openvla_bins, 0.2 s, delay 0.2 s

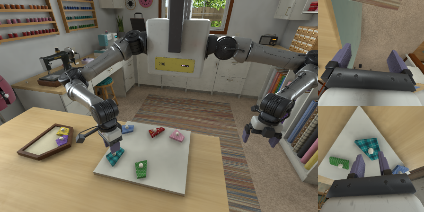R -193 164 623, -1 85 53, -70 -39 60, 36. L 420 144 639, -1 84 54, 97 14 -20, 94. Base. Camera 1398, 1 -84 -54

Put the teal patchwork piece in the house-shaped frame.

128 138 135 128 127 127 25 128 128 128 128 128 128 255 128 128 128
